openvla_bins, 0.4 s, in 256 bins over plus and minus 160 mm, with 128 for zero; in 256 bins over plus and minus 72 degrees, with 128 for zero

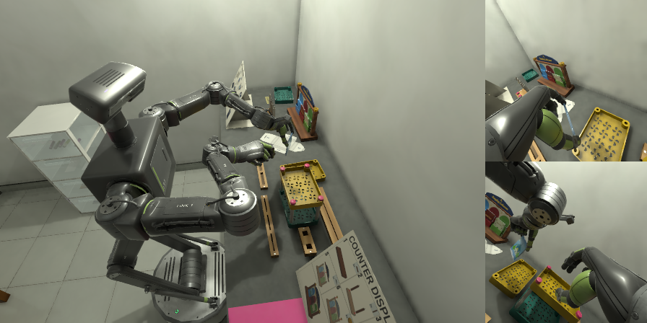R 85 -9 932, 59 45 67, 74 -63 -23, 39, tips 15 20 124, 23 74 125, 7 74 125, -10 40 66, -21 39 59. L 216 -111 1114, 46 69 57, -41 73 -55, 47, tips 15 -4 124, 15 -87 125, 6 -45 64, -10 -42 58, -22 -41 52. Base. Camera 925, -8 -72 -69

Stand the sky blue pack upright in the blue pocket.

128 128 128 128 128 128 105 128 128 128 128 128 128 128 128 128 128 128 128 128 128 128 128 128 128 128 128 128 86 128 128 128 128 128 128 128 128 128 128 128 128 128 128 128 191 187 128
